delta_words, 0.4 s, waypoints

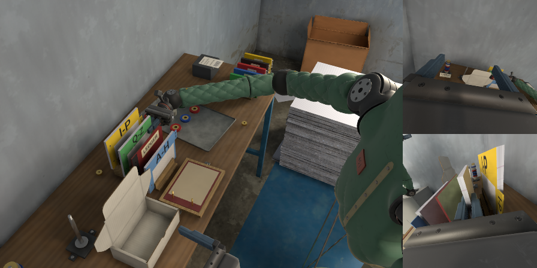R -222 967 1040, -42 1 -91, -91 0 42, 9. L -68 609 309, -85 7 53, 52 -12 85, 110. Base. Camera 1116, -1 69 72, 100 1 0

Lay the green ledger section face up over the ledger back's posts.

R up 13 tipaway 0 close 9 L right 0 tipaway 0 B500500500
